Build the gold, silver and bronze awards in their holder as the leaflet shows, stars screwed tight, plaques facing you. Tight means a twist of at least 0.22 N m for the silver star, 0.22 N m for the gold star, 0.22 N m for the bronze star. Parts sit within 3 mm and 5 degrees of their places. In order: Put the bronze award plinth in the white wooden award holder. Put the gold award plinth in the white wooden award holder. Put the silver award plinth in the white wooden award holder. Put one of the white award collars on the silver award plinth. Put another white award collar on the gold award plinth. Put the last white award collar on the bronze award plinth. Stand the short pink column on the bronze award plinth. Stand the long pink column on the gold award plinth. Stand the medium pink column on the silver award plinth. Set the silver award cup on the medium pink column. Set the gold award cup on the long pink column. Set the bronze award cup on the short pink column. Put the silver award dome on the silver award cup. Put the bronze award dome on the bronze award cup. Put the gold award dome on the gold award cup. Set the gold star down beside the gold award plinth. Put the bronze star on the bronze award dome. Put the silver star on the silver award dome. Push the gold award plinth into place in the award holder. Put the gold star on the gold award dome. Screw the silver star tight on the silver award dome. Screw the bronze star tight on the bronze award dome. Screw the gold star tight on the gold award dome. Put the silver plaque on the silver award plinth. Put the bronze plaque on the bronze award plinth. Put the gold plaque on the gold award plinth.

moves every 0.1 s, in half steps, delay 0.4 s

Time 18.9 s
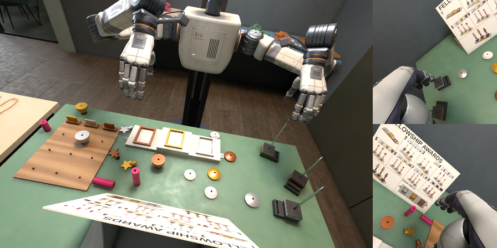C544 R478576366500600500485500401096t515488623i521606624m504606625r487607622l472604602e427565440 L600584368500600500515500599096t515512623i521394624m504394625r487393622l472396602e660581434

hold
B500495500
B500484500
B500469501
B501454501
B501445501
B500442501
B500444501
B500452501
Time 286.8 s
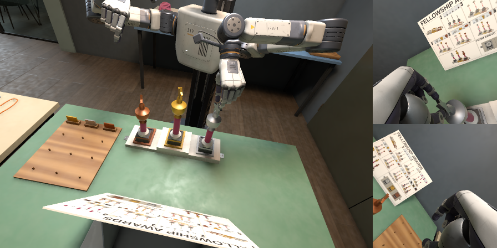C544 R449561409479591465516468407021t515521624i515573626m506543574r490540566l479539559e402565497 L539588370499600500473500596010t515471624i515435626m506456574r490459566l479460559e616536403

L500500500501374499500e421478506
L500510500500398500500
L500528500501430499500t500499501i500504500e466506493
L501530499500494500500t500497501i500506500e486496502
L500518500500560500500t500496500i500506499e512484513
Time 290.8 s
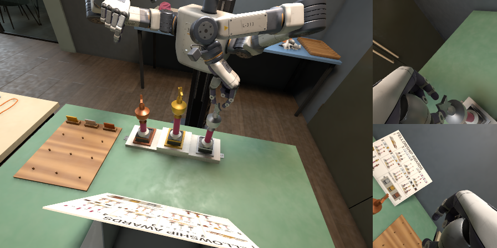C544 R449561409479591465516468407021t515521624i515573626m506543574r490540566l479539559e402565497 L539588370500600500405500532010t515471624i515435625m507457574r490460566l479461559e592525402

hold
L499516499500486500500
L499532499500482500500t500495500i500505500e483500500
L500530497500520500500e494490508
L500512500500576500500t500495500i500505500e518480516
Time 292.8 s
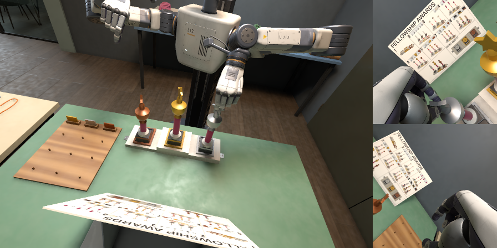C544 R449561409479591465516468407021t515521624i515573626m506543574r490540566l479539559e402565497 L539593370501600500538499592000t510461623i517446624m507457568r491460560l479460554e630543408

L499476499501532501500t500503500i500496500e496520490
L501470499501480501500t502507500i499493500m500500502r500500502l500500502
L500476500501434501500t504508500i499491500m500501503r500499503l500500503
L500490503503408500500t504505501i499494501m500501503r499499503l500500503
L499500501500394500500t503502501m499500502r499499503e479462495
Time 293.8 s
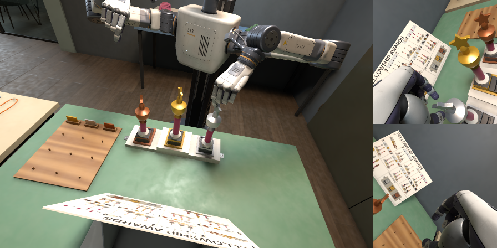C544 R449561409479591465516468407021t515521624i515573626m506543574r490540566l479539559e402565497 L539588370500600500567500575011t514472624i515435626m507457571r490459563l478460557e635552409

L500500500500372497500
L500502500500372497500t501500500m500500501e383450484
L500502500501372499500e387452494
L500502500501372499500e395456503
L500500503501374499500e405460510
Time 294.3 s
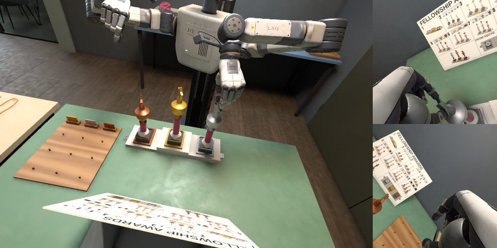C544 R449561409479591465516468407021t515521624i515573626m506543574r490540566l479539559e402565497 L539588370499600500474500597011t514472624i515435626m506457574r490460566l478460559e616536403

L501500501501374499500e421480506
L500510500501396499500
L499528499501430499500t500497500i500503500e463506493
L501530499500496500500t500495500i500506500e486494502
L501516499500560500500t500495500e512482513
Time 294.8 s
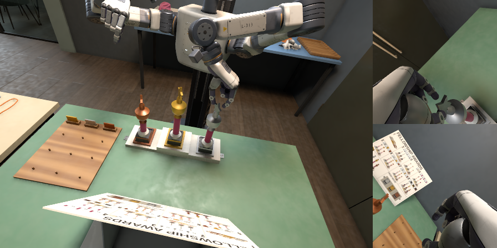C544 R449561409479591465516468407021t515521624i515573626m506543574r490540566l479539559e402565497 L539588370500600500403500525011t515472624i515435626m506457574r490460566l479461560e591525402

L500502503501604501500t500495500i501506500e541482517
L500498503500618500500t500495500i501506500
L501500501500620500500t500495500
L500500500500620500500t500497499i501506498e589502515
L500500500500622500500t500482493i503520491m500500498r500499498l500500498e606530504
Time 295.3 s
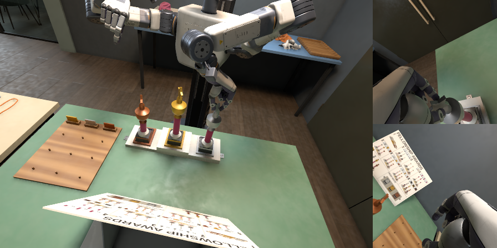C544 R449561408479591466516468406021t515521624i515573626m506543574r490540566l479539559e402565497 L539593370500600500400500491004t515467624i515440626m506457574r490460566l479461560e584523402

L499500501500622500500t502469485i506532483m500500497r500500497e620556499
L500500500499618501500t503463480i508537478m500500497r500500497l501500497e625582498
L500498500499618501500m500500497r500500497
L501498501499620501500t506465481m500500497r500500497l501499497
L501498501500620500500m500500497r500500497
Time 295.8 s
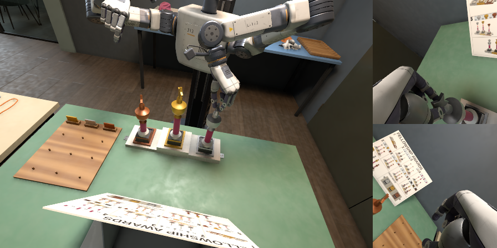C544 R449561409479591465516468407021t515521624i515573626m506543574r490540566l479539559e402565497 L539592370500600500439500579000t516465625i516443626m506457574r490460565l479461559e602523405

L501498499501616501500m500500497r500500497l500500498e580570526
L501498499501610501500t510465481m500500497r500500497l500500498
L501498499501606501500t506479492i504520491m500500499r500500499l500500499
L501498499501602501500t501498499i500502499m500500502r500500501l500500501
L500494497501592501500t500502500i500498500m500500502e499544484
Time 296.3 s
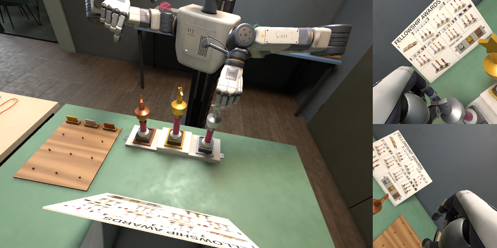C544 R449561409479591465516468407021t515521624i515573626m506543574r490540566l479539559e402565497 L539593370501600500532500595000t511462623i517446625m506456569r490460561l479460555e629542407

L500482497501548504500t500503500i500496500
L500470497503496503500t501507500i500492500m500500501r500500502l501500502
L500474500501444501500t502508500i499491500m500500502r500500503l500500503
L500486503501414499500t503506500i499494500m500500502r500499503l500500504
L500498503501398499500t502502500m500500502r499499503
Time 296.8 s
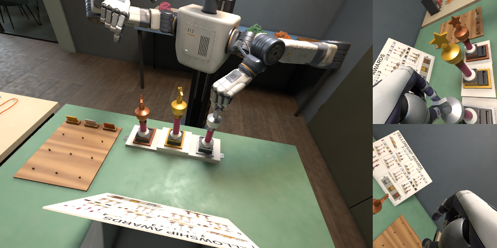C544 R449561409479591465516468407021t515521624i515573626m506543574r490540566l479539559e402565497 L539592370501600499593499537000t512464624i516444625m506456569r491460560l479460554e637554409

L497500500500390500500m500500502r500500502e464452488
L499502499500384500500m500500502r500500502l500500501
L499500499499380499500m500500502
L499500501499374499500m500500502e399424469
L497500500500374497500e386418476
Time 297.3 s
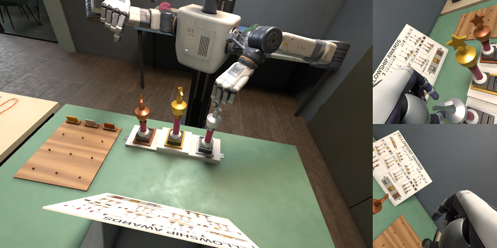C544 R449561409479591465516468407021t515521624i515573626m506543574r490540566l479539559e402565497 L539588370500600500571500570011t514472624i515435625m506456571r490459564l479461558e636552409

L499500499501374499500
L500500500501374499500e384448483
L500502500501374499500e384448494
L500502500502372496500e391454501
L500500500503372497500e402466504
